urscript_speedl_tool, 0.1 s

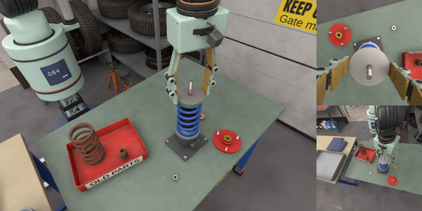R 76 389 439, 0 100 0, -95 0 -32, 95. Camera 665, -4 71 70, 100 6 0

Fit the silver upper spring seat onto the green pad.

speedl(in_tool([0.000, 0.000, 0.000, 0.00, 0.00, 0.00]), a=5)
rq_move(98)
